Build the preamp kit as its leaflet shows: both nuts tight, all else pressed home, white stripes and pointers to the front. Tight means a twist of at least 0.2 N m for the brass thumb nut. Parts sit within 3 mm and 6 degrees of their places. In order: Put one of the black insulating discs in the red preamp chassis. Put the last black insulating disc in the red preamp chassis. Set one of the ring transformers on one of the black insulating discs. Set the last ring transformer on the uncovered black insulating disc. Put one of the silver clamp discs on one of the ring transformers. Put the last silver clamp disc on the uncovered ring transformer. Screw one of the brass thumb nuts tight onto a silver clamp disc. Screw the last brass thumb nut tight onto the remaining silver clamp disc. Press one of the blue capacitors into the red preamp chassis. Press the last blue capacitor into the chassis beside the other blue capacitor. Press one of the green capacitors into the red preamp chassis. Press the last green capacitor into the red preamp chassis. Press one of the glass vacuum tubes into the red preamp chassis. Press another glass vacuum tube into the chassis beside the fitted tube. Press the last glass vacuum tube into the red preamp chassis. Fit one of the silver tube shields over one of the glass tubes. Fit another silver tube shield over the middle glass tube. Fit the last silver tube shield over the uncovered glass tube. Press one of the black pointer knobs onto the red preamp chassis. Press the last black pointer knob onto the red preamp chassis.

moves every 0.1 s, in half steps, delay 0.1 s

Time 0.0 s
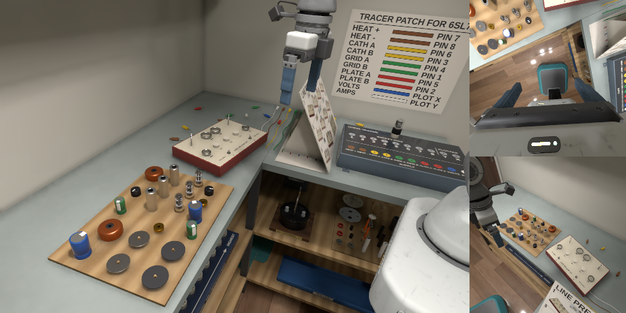C532 R539549399500600500563500578110e613461352

hold
E490501
E466502
E438503
E421504
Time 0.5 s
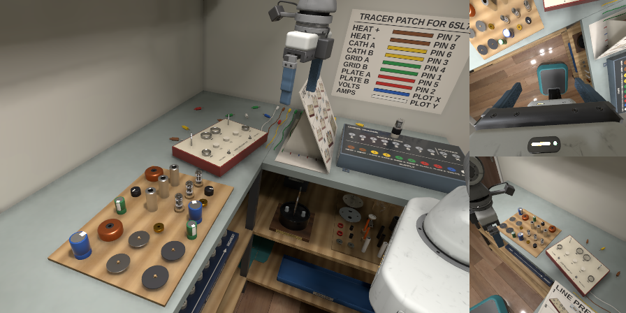C532 R539549399500600500563500578110e613461352

E425504
E449503
hold
hold
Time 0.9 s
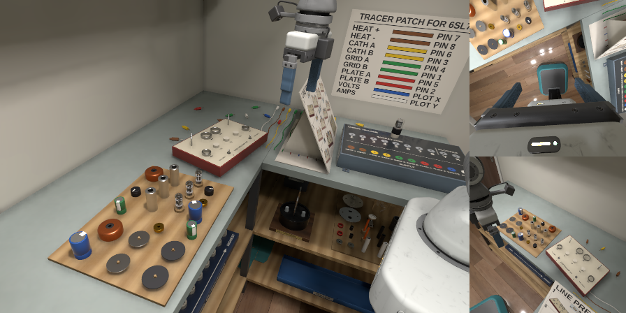C532 R539549399500600500563500578110e613461352

hold
hold
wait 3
B505500504
B514500512
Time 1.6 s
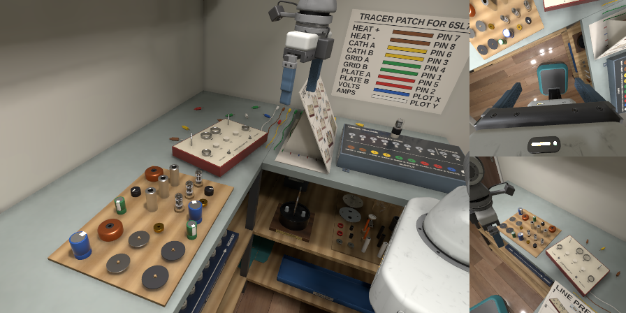C532 R539549399500600500563500578110e613461352

B523501523
B531501534
R498500499 B538501542
B544502551
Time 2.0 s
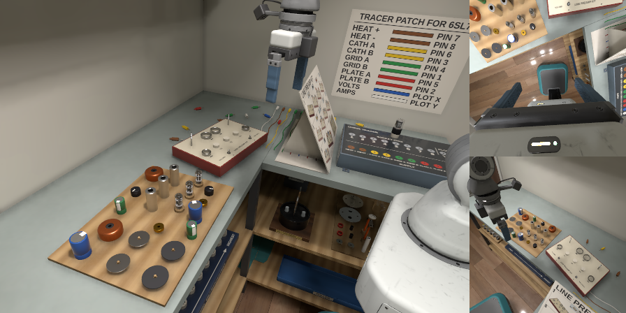C532 R529549402500600500560500580110e606461357

B547503556
B547503558
B546504556
R501500498 B542505551
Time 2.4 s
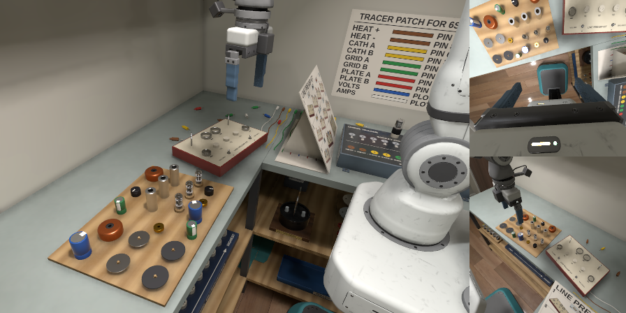C532 R507549401500600500550500586110e588461365

B536505543
B528506532
B520507517
R501500501 B509508502
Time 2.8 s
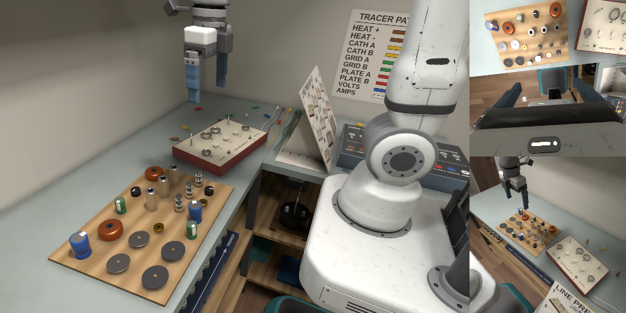C532 R488549395500600500539500592110e573461371

hold
hold
hold
hold
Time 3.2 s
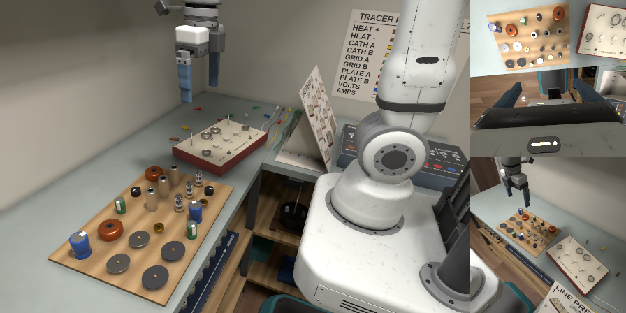C532 R486549395500600500538500593110e571461371

R484502491 B500500500
R466504478
R443508468500498500500
R431510463
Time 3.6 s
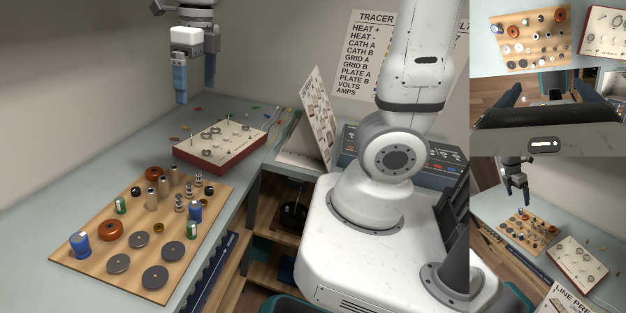C532 R482550393500600500538500593110e568461372

R426510457500498500500
R424510456500496500500
R427510456
R431510460499498501500
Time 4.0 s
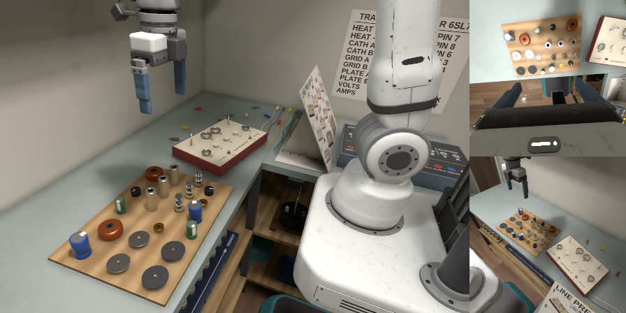C532 R466552385500600500536499593110e554464372

R446508467
R463506478
R482502490
hold
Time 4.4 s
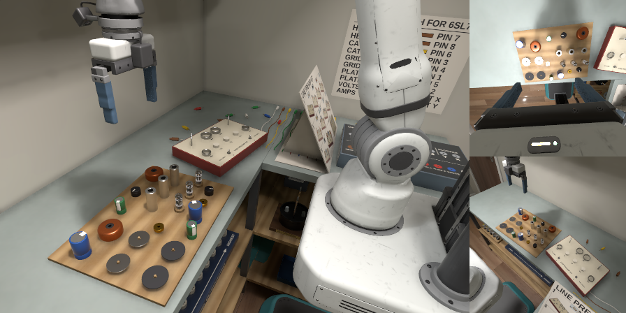C532 R454554377500600500535500594110e543467371

hold
hold
R508518494500498500460
R515542486500496500460
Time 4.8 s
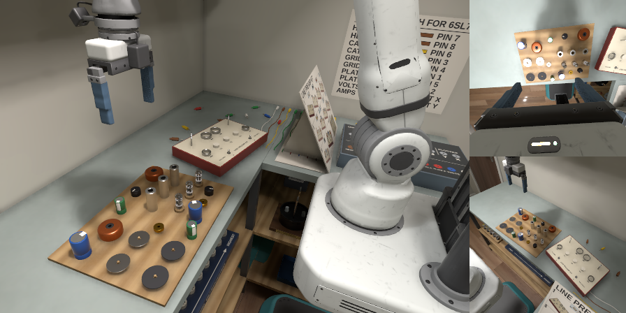C532 R453554377500600500535500594110e542468371

R522564479500488500460
R527580476500480500462
R530588473500478500500
R530588473500476500500
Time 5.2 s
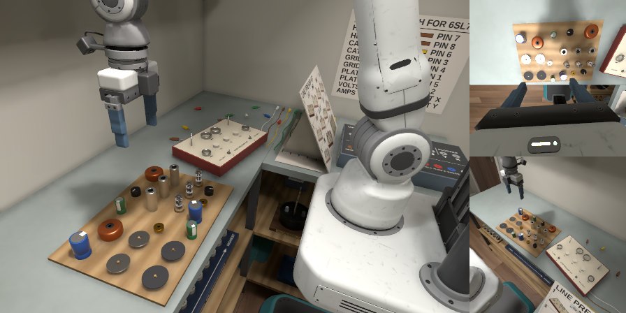C532 R458567373500600500527500596084e542468370

R530588473500476500500
R530590473500476500500
R530590473500476500500
R528588474500474500500
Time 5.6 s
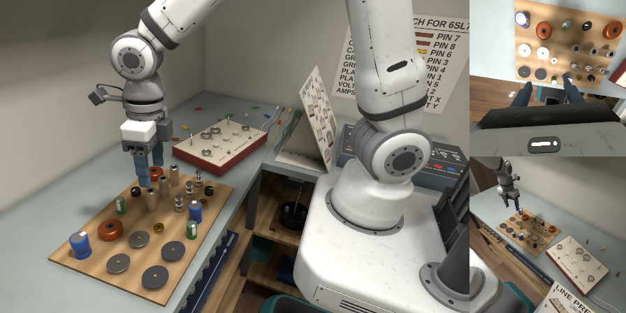C532 R464587367500600500509500600064e537470368

R530588476500474500500
R527590476499476501500
R526588477499478501500
R523584480500480500500
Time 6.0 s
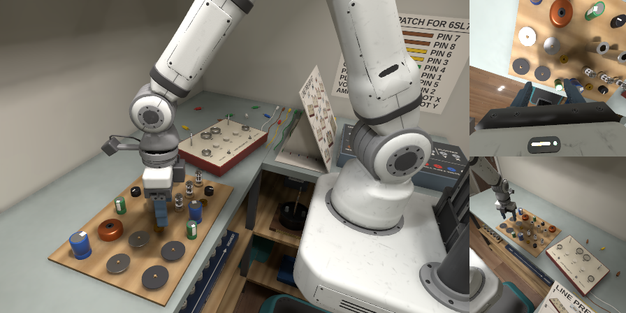C532 R470606362500600500490500599064e527475365

R515566486500486500500
R510546492
R503522497500498500500
R501506499
